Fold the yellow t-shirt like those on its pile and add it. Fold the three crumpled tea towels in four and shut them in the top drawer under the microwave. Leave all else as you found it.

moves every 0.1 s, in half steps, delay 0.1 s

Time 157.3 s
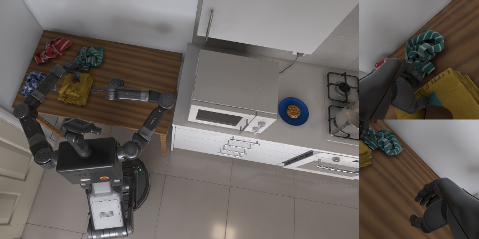C571 R412875425500600505498495600029t515524624i521569625m504569625r488569622l473572609e492836389 L337903467500600503485503401034t515478624i521429625m504429626r487429622l473427609e291862375

hold
L500498500
L502498501
L502496501
L500496503
L500496503t500499500
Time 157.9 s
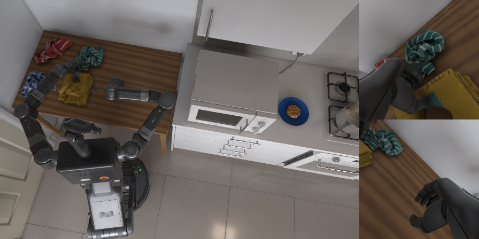C571 R412875425500600505498495600029t515524624i521569625m504569625r488569622l473572609e492836389 L337902468500600503485503401034t515478624i521429625m504429626r487429622l473427609e291862375

L500496503
L500492503
L501488506
L501478506
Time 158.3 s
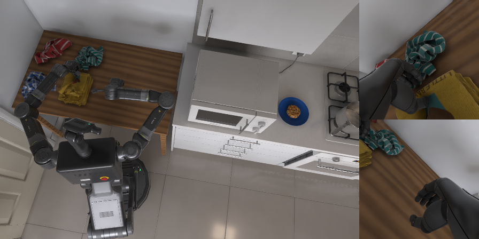C571 R412875425500600505498495600029t515524624i521569625m504569625r488569622l473572609e492836389 L337902469500600503485503401034t515477624i521429625m504429626r487429622l473427609e292861376

L501470506
L500464503
L501460498498500499500
L501456491
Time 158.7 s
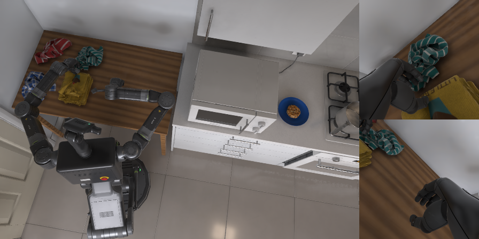C571 R412875425500600505498495600029t515524624i521569625m504569625r488569622l473572609e492836389 L338897470500600503485503401033t515477624i521429625m504429626r487428622l473427609e293859377

L501448486497500500500
L497444480
L498442479497500500500
L498440476
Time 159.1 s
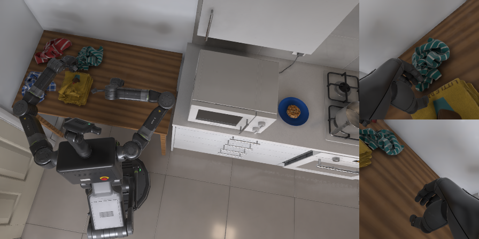C571 R412875425500600505498495600029t515524624i521569625m504569625r488569622l473572609e492836389 L338887468500600502485502401033t515477624i521429625m504429626r487428622l473427609e293855377

L499448477497500500500e494470495
L499470484
hold
L500498497
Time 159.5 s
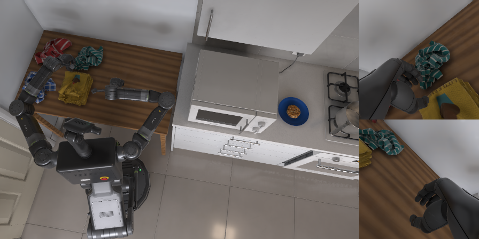C571 R412875425500600505498495600029t515524624i521569625m504569625r488569622l473572609e492836389 L337878464500600500485500401033t515477624i521429625m504429626r487428622l473427609e291849376

hold
R492498497t500496500i500504500m500504500r500504500l500504500 L498498493t500502500i500498500m500498500r500498500l500498500
R476500495500498500500 L493500482500504500500
R459502492500496500500 L486500472500508500500t500502500
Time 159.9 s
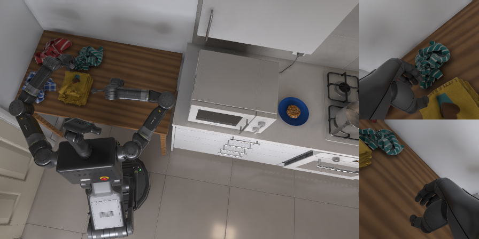C571 R412875425500600505498495600031t515524624i521570625m504570625r488570622l473572609e491836389 L337878464500600500485500401034t515477624i521428625m504429626r487428622l473426609e291849376

R444502492498494499500 L479500465500510500500
R437502491498494499500 L476502458500510500500
R430504491500494500500 L475502452500512500500
R424506489500494500500e433494528 L475502450500512500500
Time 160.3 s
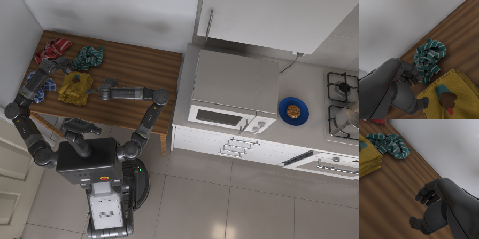C571 R401876424500600504494496600037t515521624i521573625m504573625r488573622l473575609e482835394 L333878457500600500479500402037t515479624i521427625m504427626r487427622l472425609e284851371

R419506488497492500500e430496525 L473502448500514500500
R419506488497492500500e425498522 L472504447500514500500
R417506489499492502500e423496518 L471502444500514500500
R417508489500492500500e419500515 L472502443498514499500
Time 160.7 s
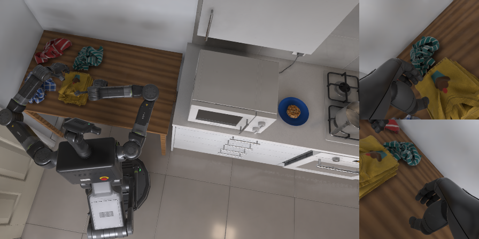C571 R385878422500600502489498599037t515521624i521573625m504573625r488573622l473575609e468834399 L328879447500600501469501405037t515479624i521427625m504427626r487427622l472425609e276853363

R417506489500492500500e420500511 L473502446498516499500
R421506489497492500500 L475502447500516500500
R423504491499492502500 L476502448500514500500
R428506490499494502500 L477502451499512502500
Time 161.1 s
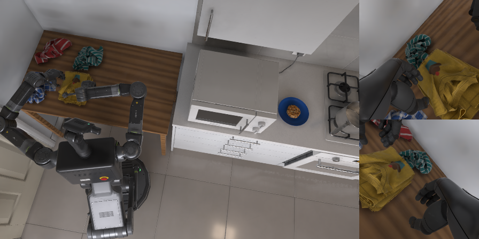C571 R367880420500600501483499599037t515521624i521573625m504573625r488573622l473575609e451834402 L322880436500600501459501409037t515479624i521427625m504427626r487427622l472425609e268855353

R433504490500494500500 L479500455499512502500
R441504492500494500500 L481500459500510500500
R449502492499494502500 L484502464498510499500
R462500494499496502500 L487500473
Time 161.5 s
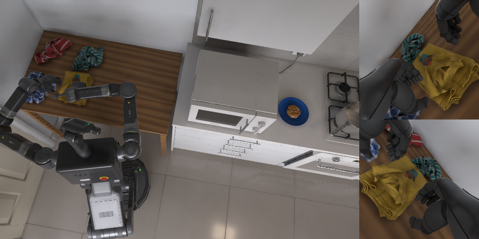C571 R353881419501600500479500598037t515521624i521573625m504573625r488573622l473575609e438835402 L317881426500600501452501412037t515479624i521427625m504427626r487427622l472425609e263855344

R481498496 L495498486500504500500
hold
L504498498
hold
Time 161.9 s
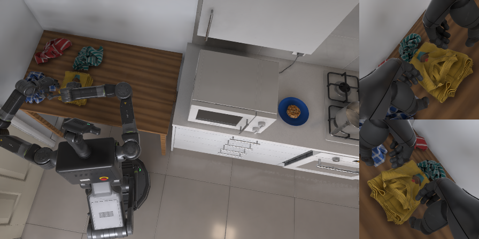C571 R347881418500600500477500597037t515521624i521573625m504573625r488573622l473575609e433836401 L315882423500600501449501414037t515479624i521427625m504427626r487427622l472425609e261856340

hold
hold
R503498500
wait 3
R502510501500498500500 L503508502
R501520506e502506501 L505520506500502500500
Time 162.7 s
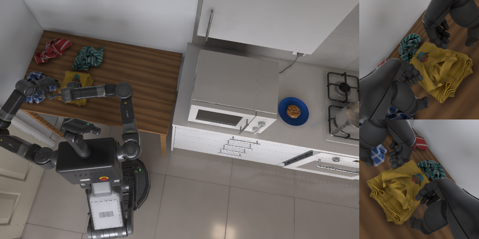C571 R348881418500600500477500597037t515521624i521573625m504573625r488573622l473575609e433836401 L315882423500600500449500414037t515479624i521427625m504427626r487427622l472425609e261856340

R502530511500496500500 L507530510499504502500
R499532514 L509532511500504500500e504506508
R499536512500496500500 L509536511500504500500
R500536510502496501500 L506534509500504500500
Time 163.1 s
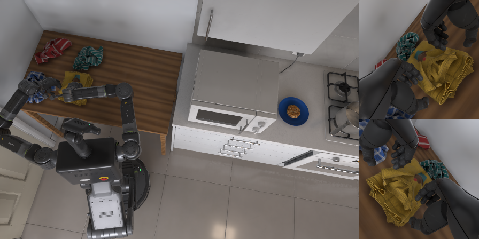C571 R347887420500600500475500597037t515521624i521573625m504573625r488573622l473575609e434839402 L316887425500600500447500415037t515479624i521427625m504427626r487427622l472425609e262857341

R501534506502496501500 L504534505500504500500
R502530504500496500500 L503530502
R503528500 L504528501502502501500
R503526500 L503526500
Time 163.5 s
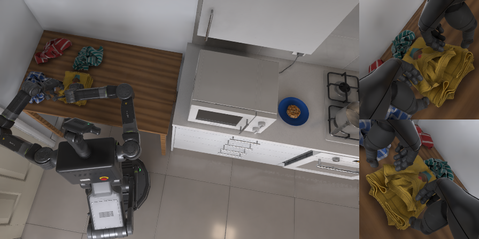C571 R347895422500600500472500596037t515521624i521573625m504573625r488573622l473575609e434843402 L316895427500600500445500416037t515479624i521427625m504427626r487427622l472425609e262860342

R503522500 L503522500
R501520498 L501520498
R501514498 L501514498
R501510498 L502510497
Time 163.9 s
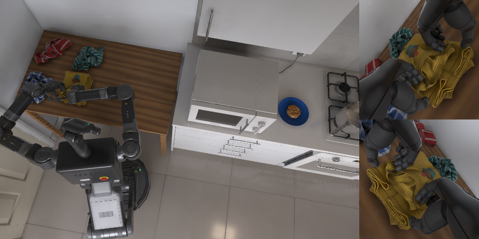C571 R347900422500600500472500596037t515521624i521573625m504573625r488573622l473575609e434846402 L317900427500600500445500417037t515479624i521427625m504427626r487427622l472425609e263861342

R503506500
L501500498
hold
hold
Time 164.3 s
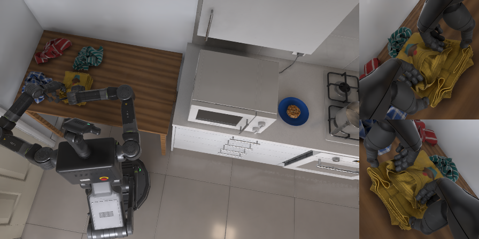C571 R347902422500600500472500596037t515520624i521573625m504573625r488573622l473575609e434847403 L316902427500600500445500417037t515479624i521427625m504427626r487427622l472425609e262862341

R502498497t500503500i500498500m500498500r500497500l500498500 L502500497t500497500i500503500m500503500r500503500l500503500
R502498494t500505500i500496500m500495500r500495500l500495500 L502500494t500495500i500505500m500506500r500505500l500506500
R500500493i500496500r500495500 Li500505500r500505500
R500500493t500504500i500496500m500495500r500495500l500495500 L502498494t500496500i500506500m500506500r500505500l500505500
R500500493t500503500i500496500m500495500r500495500l500495500 L500498493t500496500i500506500m500506500r500505500l500505500
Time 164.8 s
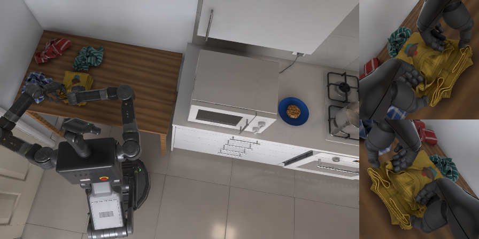C571 R347902422500600500472500596030t515524624i521570625m504569625r488569622l472571609e434847403 L317902427500600500445500417030t515475624i521430626m504431626r487431622l472430609e262862341

R501498491t500503500i500496500m500495500r500495500l500495500e498494499 L500498493t500496500i500506500m500506500r500505500l500505500
Rt500503500i500496500m500495500r500494500l500495500 L500498493t500496500i500507499m500506499r500506500l500505500
R500498493t500503500i500496500m500495500r500494500l500495500 L500498493t500496500i500507499m500506499r500506500l500504500
R500500493t500504500i500496500m500495500r500494500l500494500 Lt500496500i500506500m500506500r500506500l500504500
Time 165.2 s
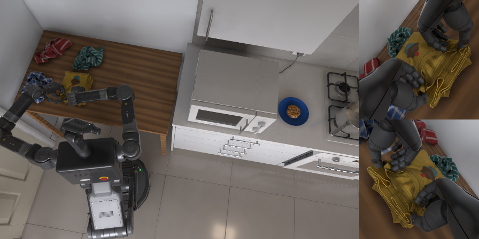C571 R347902421500600500472500596021t515528624i521565625m504564625r488563622l472565609e433846402 L316902426500600500445500417019t515471624i521436626m504438626r487437622l472436609e262862340

Rt500504500i500496500m500495500r500494500l500494500 L502498494t500496500i500505500m500505500r500506500l500504500
R502498494t500504500i500495500m500495500r500494500l500494500 L502498494t500496500i500505500m500505500r500506500l500504500
R502498494t500504500i500495500m500494500r500494500l500494500 L500498493t500496500i500506500m500506500r500506500l500504500
R500498493t500504500i500495500m500494500r500494500l500494500 L502498494t500495500i500506500m500505500r500506500l500504500
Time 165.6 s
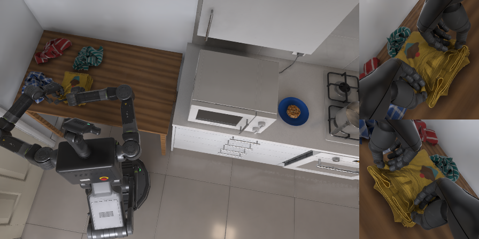C571 R347902420500600500472500596012t515532624i521561625m504558626r488555622l472558609e433847402 L316902425500600500445500417008t515466624i521442626m504444625r487445622l472441609e262862339

R500500493t500504500i500494500m500494500r500494500l501494500 L502500494t500495500i500507500m500506500r500506500l501504500
Rt500504500i500494500m500494500l501495500 Lt500495500i500508499m500506500l501505500
Rt500505500i500494499m500494499 Lt500493499i500507498l500505500
Rt500505500i500494499m500495499 Lt500492499l500504500
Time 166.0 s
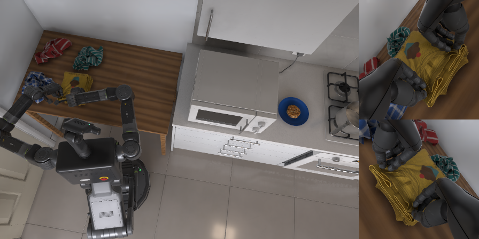C571 R346902419500600500472500596001t515537624i521554626m504551626r488548622l472551610e433847402 L316902424500600500445500417001t515464625i522448626m504449627r487452622l473446609e261862339

Rt500505500i500495499 L501498498t501482494i498510496m500506496l500503500
Rt500505500i500495499 Lt503468486i497518492m501510494
Rt500506500 Lt505459477i497524488m501513492
Rt500507499 Lt505460478
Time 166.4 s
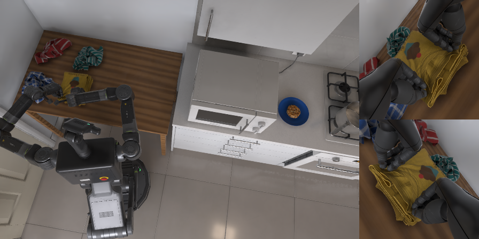C571 R346902419500600500472500596000t515540625i521551626m504547625r488547622l473549610e433847402 L316902424500600500445500417000t515462625i521448626m504451626r487453622l472450609e261862339

Rt501513495i499493497m501496498
Rt503526488i498485494m501493497
Rt505537478i497478489m501489494
Rt506536479
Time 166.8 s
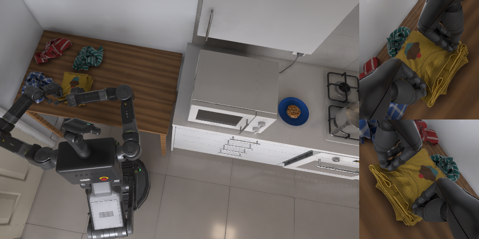C571 R346902419500600500472500596000t514544624i521551626m504547625r488547622l473549610e433847402 L316902424500600500445500417000t515461625i521448626m506451626r487453622l472451609e261862339

R502494497i497478489 L501494496
R504488495 L499490494
R503486492 L499486492
R503486490t505533480 L499486492
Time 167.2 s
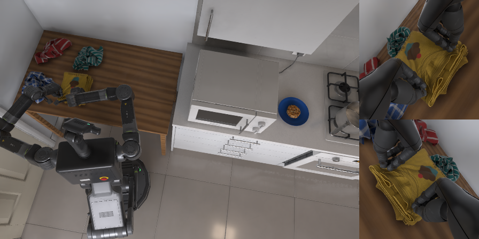C571 R346901419500600500472500596000t515546623i522551626m506547625r488547622l473549610e433846402 L316901424500600500445500417000t515461625i521448626m506451626r487453622l472451609e261861338

R504490488 L498488489
R502492487 L498492486
R502496487 L498496486
R502498484 L498498486
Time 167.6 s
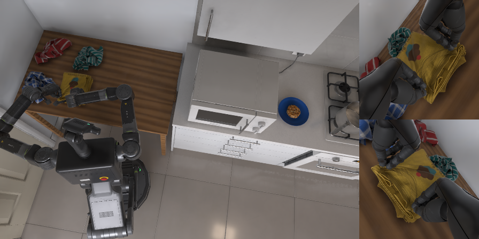C571 R347900417500600500472500596000t515546623i522551626m506547625r488547622l473549610e433845402 L315899422500600500445500417000t515461625i521448626m506451626r487453622l472451609e260860336

R502498484 L498498486
R501498486 L498498486
L500498490
Rt500499500i499499499m497503500r500504500l500503500
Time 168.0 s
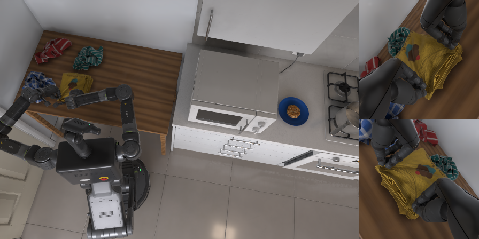C571 R347899414500600500472500596000t515546623i522551626m506547625r488547622l473549610e433845402 L314900419500600500445500417000t515461625i521448626m506451626r487453622l472451609e259860334

Rt499498500m497504500
Rt499499499i500498499l500503500
R502498497t503525486i498482492m500491496r500497500l500498500
Rt505534480i497476489m501488495l500497500
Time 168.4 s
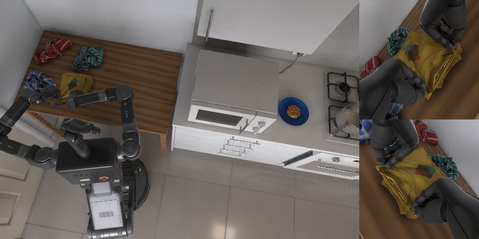C571 R347900414500600500472500596000t514545623i522553626m504549625r488551622l473552609e433845402 L314900419500600500445500417000t515461625i521448626m506451626r487453622l472451609e259860333

L504496498
Rt506531482
Rt504532482 L504498498
Ri497476488m497488493
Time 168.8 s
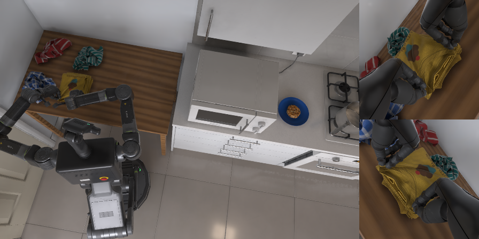C571 R347900413500600500472500596000t516547623i522552626m508548626r488547622l473549609e433845402 L314899419500600500445500417000t515461625i521448626m506451626r487453622l472451609e259860334

hold
hold
hold
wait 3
R503502500t505528484i497479490m501490494r500501500l499501500 L501502498t504463480i497523489m499512493r500499500l500499500
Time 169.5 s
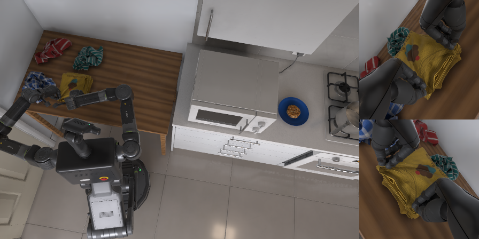C571 R347900413500600500472500596000t514549622i522551626m504548626r488547622l473549609e433845402 L314900419500600500445500417000t515461625i521448626m506451626r487453622l472451609e259860334

R501506498t503513493i498493497m500501499r499508500l498507501 L501506498t502478489i499510495m499502496r499493500l498493501
R502508497t502489500i499508499m500511500r499515500l499515501 L502506497t500501498i499492500m499488500r500487501l499484501
Rt502478502i500514500m501516500r500515500l500517500 L502504497t499513500i499485500m498486500r500484500l500482500
R502500494t501478503i500513500r501509499l501511499 L501502496t499517500i499485499m499486499r501490500l501489500
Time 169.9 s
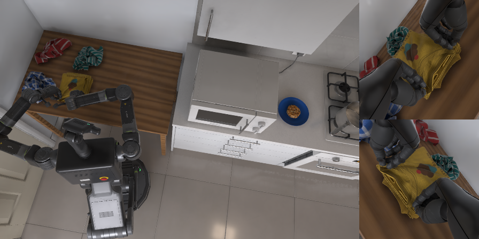C571 R347901413500600500472500596000t514546621i521555626m503553625r487557622l471559610e432846402 L314901418500600500445500417000t515460623i521444626m505445625r487443622l471440610e259860333

R503500492t500485502i500510500m501511500r501509500l501506499 L500500493t500514501m499487499r500492499l501493499
R503500490r500506500l501504499 L499496492t500505500i500496499m499490499r500495499
R503498490 L497496490i500499500m499493500
R503498490m500502500l500502500 L497496490t500499500r500498500
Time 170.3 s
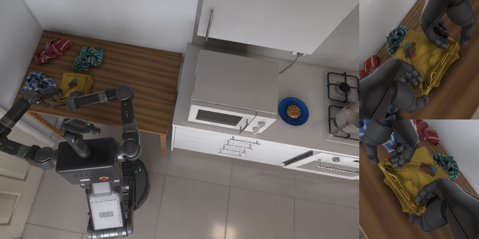C571 R347901412500600500472500596025t515526624i521567625m504567625r488568622l473569609e432847402 L314901417500600500445500417030t515475624i521432625m504429624r487433621l472430609e259860332

R503498490 L500498490m500502501
R503496490 L500496490i500501500m501504501
R503492490e500490500 L499492492
R504484491 L499484492m500503500
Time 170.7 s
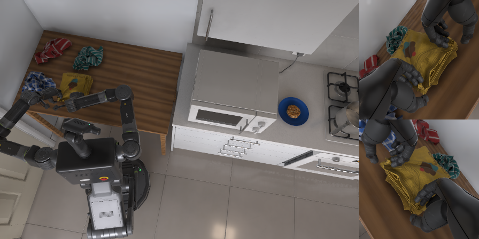C571 R347901410500600500472500596027t515526624i521568625m504568625r487568622l472570609e432847402 L313901415500600500445500417028t515474624i521432625m504430625r487432621l472430609e258860330

R503476492 L500476493m500501500
R502468497 L501470496
R501466498 L501466498
R503462502 L502462501
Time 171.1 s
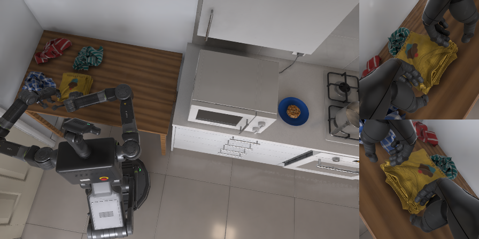C571 R347896409500600500472500596027t515526624i521568625m504568625r487568622l472570609e432844402 L313897415500600500445500417027t515474624i521432625m504432625r487432621l472430609e258859330

R504458505 L504456505e502486511
R504454508 L504454508e504484515
R503450510 L506450509
R505448511 L505448511
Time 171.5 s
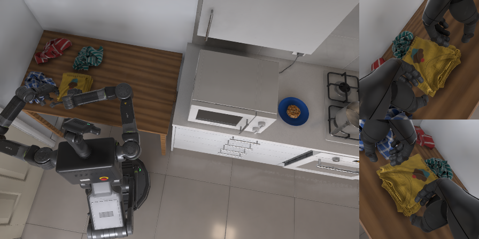C571 R347888411500600500472500596027t515526624i521568625m504568625r487568622l472570609e433840402 L313888416500600500445500417027t515474624i521432625m504432625r487432621l472430609e258856332

R505452511 L503450512
R504468508 L502468507
L503484502
hold
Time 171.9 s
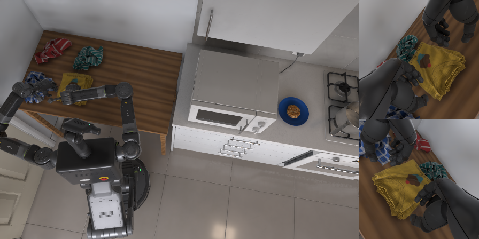C571 R348880413500600500472500596027t515526624i521568625m504568625r487568622l472570609e434835401 L313880418500600500445500417027t515474624i521432625m504432625r487432621l472430609e260855336

hold
R515494496502502501500 L509494514501496498500t500503500i500497500m500497500r500496500l500496500
R529490494 L519490531501492498500t500505500i500495500m500495500r500495500l500495500
R541488495502504501500e530490502 L527486544503490500500
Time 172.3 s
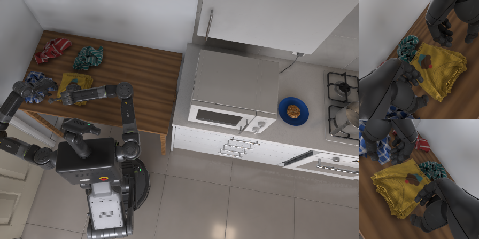C571 R349880412500600500472500596027t515526624i521568625m504568625r487568622l472570609e434835401 L314880420501600501446501416030t515476624i521431625m504431625r487430621l472428609e260855337

R546488494502504501500e536486502 L531484550503488500500
R551486491503506500500 L533484554504486498500
R556486491 L535484558504484498500
R561486490502506501500 L537486562506482499500e533490554
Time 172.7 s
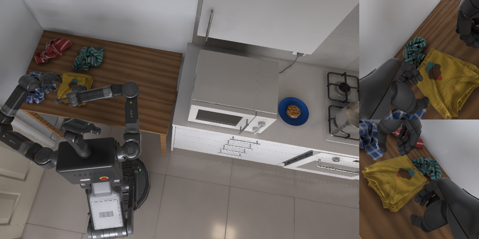C571 R359878411500600502476498597027t515526624i521568625m504568625r487568622l472570609e442833402 L320877431502600502454503411037t515479624i521427625m504427625r487427621l472425609e265855347

R568488492502506501500 L540488564506482499500
R570488492503506500500 L543492563506482499500
R572490493503506500500 L543494563504484498500
R575490495503506500500 L542498565504486498500
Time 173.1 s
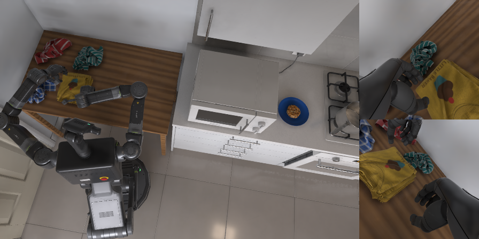C571 R372876410499600504479496598027t515526624i521568625m504568625r487568622l472570609e454832401 L328876445502600505466506406037t515479624i521427625m504427625r487427621l472425609e272853359

R577490499502504501500 L540500564504488501500
R579490503502504501500e576498481 L542502561504490501500
R580492506503506500500 L544504559504490501500
R582492510 L542508558503490500500
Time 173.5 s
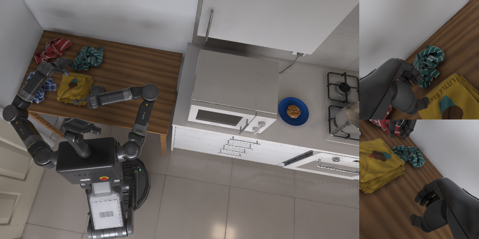C571 R388874411499600505483494598027t515526624i521568625m504568625r487568622l472570609e469833399 L337876458502600507473508404037t515479624i521427625m504427625r487427621l472425609e283852370

R579492513503504500500 L539508556503492500500e555490540
R578494515503504500500 L537512552503492500500
R574496517503504500500 L535512548503492500500
R569496518 L532514541503492500500
